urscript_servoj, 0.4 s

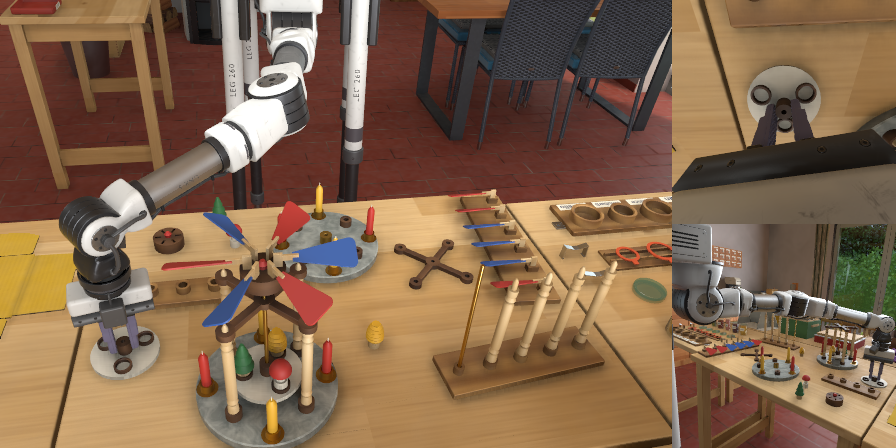R joints -6 90 103 51 81 80 114, 883 -217 28, 0 0 -100, -39 92 0, 21. Torso joints 653. Base. Camera 1466 88 703, -80 2 -59, -1 100 5
servoj([-0.1081, 1.5748, 1.7947, 0.8835, 1.4198, 1.3989, 1.9827])
rq_move(207)
set_torso([0.653])
set_base([0.000, 0.000, 0.0000])

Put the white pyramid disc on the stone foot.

servoj([-0.2038, 1.6357, 1.7779, 1.0467, 1.4053, 1.4229, 1.9035])
rq_move(230)
set_base([0.000, 0.000, -0.0001])
